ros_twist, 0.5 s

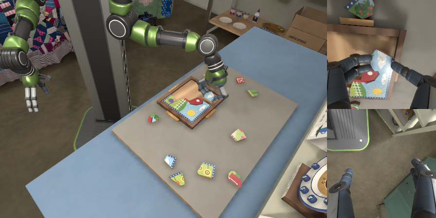R 237 -196 794, 24 4 -97, 96 12 24, 126, tips 0 -75 146, 12 74 147, -12 74 147. L 204 561 852, 0 0 -100, 67 74 0, 37, tips 0 28 129, 12 -27 131, -12 -27 131. Base. Camera 848 351 1496, -65 1 -76, -4 100 5

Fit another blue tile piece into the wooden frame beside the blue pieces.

right_twist: {linear: {x: 0.000, y: 0.000, z: 0.000}, angular: {x: 0.00, y: 0.00, z: 0.00}}
right_gripper: {position: 0.126}
right_thumb: {thumb_x: 0.000, thumb_y: 0.000, thumb_z: 0.000}
right_index: {index_x: 0.000, index_y: 0.000, index_z: 0.000}
right_middle: {middle_x: 0.000, middle_y: 0.000, middle_z: 0.000}
left_twist: {linear: {x: 0.002, y: 0.000, z: -0.020}, angular: {x: 0.00, y: 0.00, z: 0.00}}
left_gripper: {position: 0.023}
left_thumb: {thumb_x: 0.000, thumb_y: 0.000, thumb_z: 0.000}
left_index: {index_x: 0.000, index_y: 0.000, index_z: 0.000}
left_middle: {middle_x: 0.000, middle_y: 0.000, middle_z: 0.000}
cmd_vel: {linear: {x: 0.000, y: 0.000}, angular: {z: 0.000}}
